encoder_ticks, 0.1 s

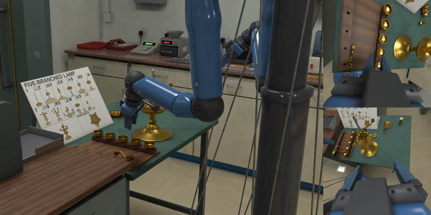R joints 45 -9 139 48 -110 -54, 384 -301 323, 58 40 -71, 56 -83 0, 94. L joints 2 -16 116 17 -75 16, 435 164 143, 43 -26 -86, 22 -90 38, 23. Torso joints 729. Base. Camera -761 1186 673, 68 -68 -28, -70 -71 2
2560,1940,3629,2589,793,1434,94,2066,1871,3369,2236,1197,2226,23,729,0,0,2048

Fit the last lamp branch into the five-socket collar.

2559,1940,3628,2589,793,1434,94,2041,1848,3377,2096,1169,2195,23,729,0,0,2048
